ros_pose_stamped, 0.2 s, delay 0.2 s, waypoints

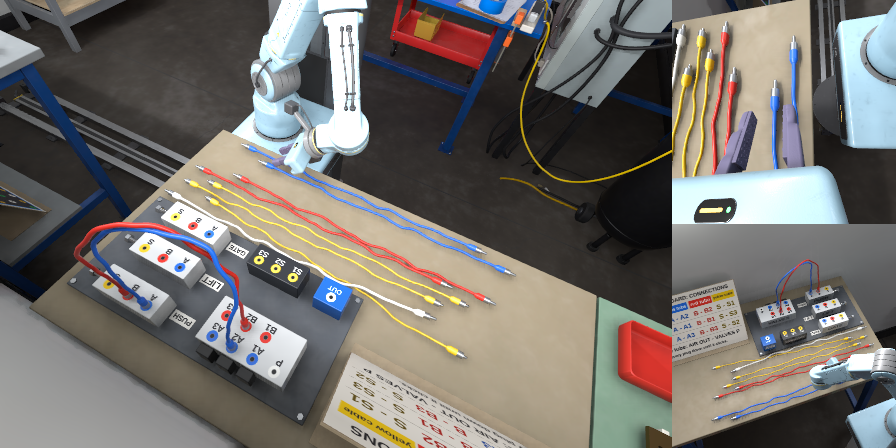R 301 166 52, 11 -79 -60, -99 -13 0, 32. Camera 833 500 665, -54 -17 -82, -43 90 9
pose: {position: {x: 0.3007, y: 0.1663, z: 0.0518}, orientation: {x: 0.674, y: -0.590, z: 0.335, w: 0.293}}
gripper: {position: 0.0320}

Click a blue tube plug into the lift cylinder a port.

pose: {position: {x: 0.3022, y: 0.1635, z: 0.0489}, orientation: {x: 0.672, y: -0.593, z: 0.335, w: 0.290}}
gripper: {position: 0.0230}
